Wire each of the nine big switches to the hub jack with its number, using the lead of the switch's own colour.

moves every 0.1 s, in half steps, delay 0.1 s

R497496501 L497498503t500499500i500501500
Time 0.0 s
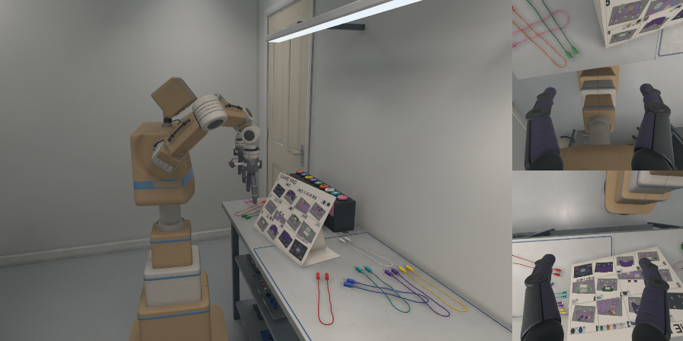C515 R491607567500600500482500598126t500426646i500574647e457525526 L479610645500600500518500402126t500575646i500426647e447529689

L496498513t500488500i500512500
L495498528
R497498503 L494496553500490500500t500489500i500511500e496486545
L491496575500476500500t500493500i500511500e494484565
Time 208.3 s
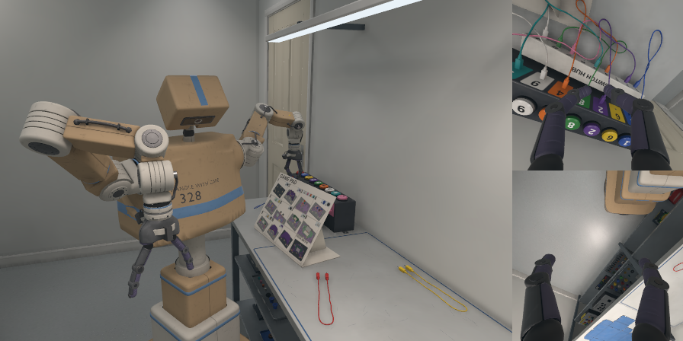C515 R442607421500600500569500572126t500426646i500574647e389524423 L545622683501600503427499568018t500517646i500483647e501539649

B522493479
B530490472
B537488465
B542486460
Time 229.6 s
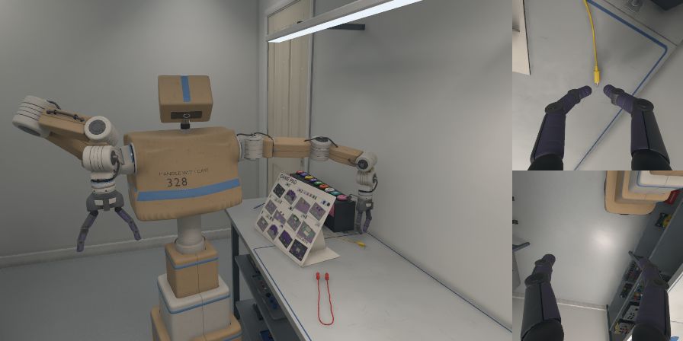C515 R394607466500600500589500546126t500426646i500574647e344524487 L611657591501600498572500569017t500517646i500483647e564571613

L496508501
L493520502502500501500
L493532502
L496540501502500501500
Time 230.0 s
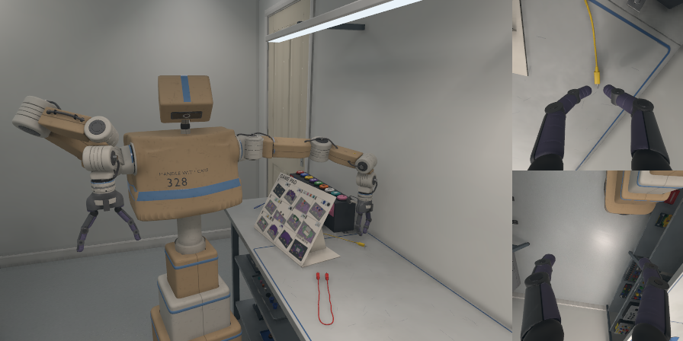C515 R394608466500600500589500546126t500426646i500574647e344524486 L610659591501600499572500569017t500517646i500483647e564572612

L496540501
L496534501500500500500
L495526503
L496516501
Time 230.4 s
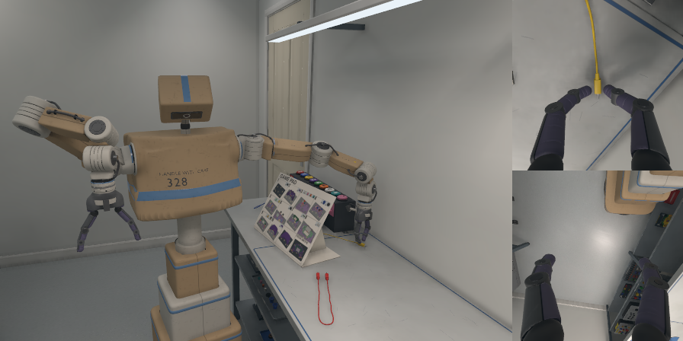C515 R394608466500600500589500546126t500426646i500574647e344524486 L610668591500600500572500569017t500517646i500483647e564576608

L497508501
L497502501
Lt500501500
hold
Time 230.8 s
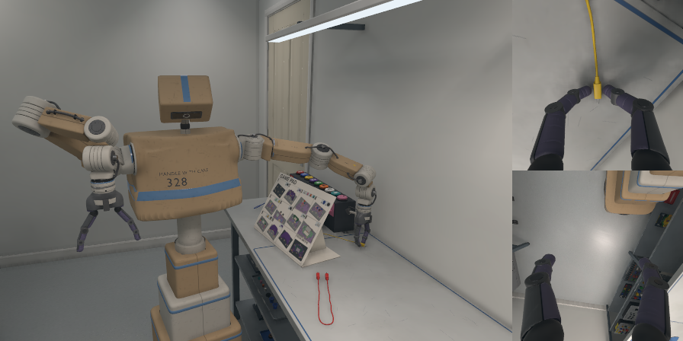C515 R394608466500600500589500546126t500426646i500574647e344524486 L610671591500600500572500569017t500517646i500483647e563578607

hold
Lt500496500i500505500
hold
Lt500495500
Lt500495500i500505500
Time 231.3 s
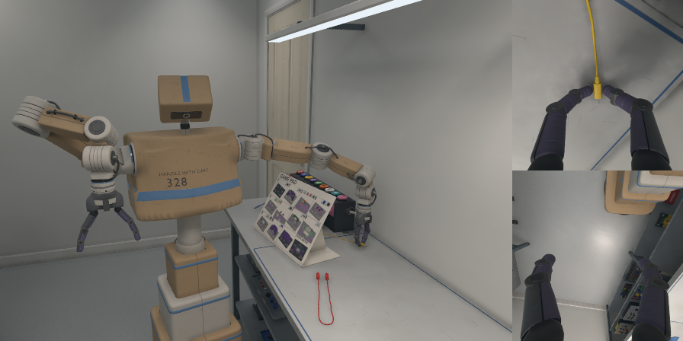C515 R394608466500600500589500546126t500426646i500574647e344524486 L610671591500600500572500569012t500515646i500486646e563578607

L496500501t500486494i500521490
Lt500473484i500539474
Lt500468478i500544465
Lt500472482i500541470
